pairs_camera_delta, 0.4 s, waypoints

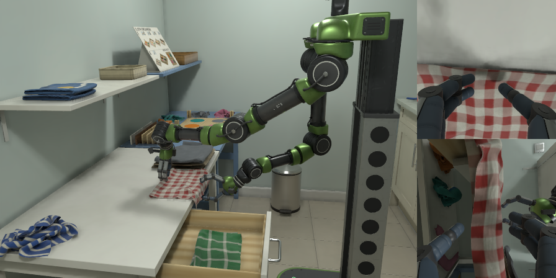R -19 225 1645, -99 11 -6, -9 -96 -28, 69, tips 0 -44 145, 12 42 147, -12 42 147. L -195 167 1660, -7 95 30, 22 -27 94, 36, tips 0 27 146, 12 -26 147, -12 -26 147. Base. Camera 1451, -3 -96 -28

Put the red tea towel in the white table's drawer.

R: position x=-18 y=-14 z=-8 grip=-3 thumb thumb_x=+0 thumb_y=+4 thumb_z=+0 index index_x=+0 index_y=-2 index_z=+0 middle middle_x=+0 middle_y=-2 middle_z=+0 | L: position x=-1 y=+7 z=-4 grip=+1 thumb thumb_x=+0 thumb_y=+0 thumb_z=+0 index index_x=+0 index_y=+0 index_z=+0 middle middle_x=+0 middle_y=+0 middle_z=+0 | base forward=+0 left=+0 turn_left=+0.0
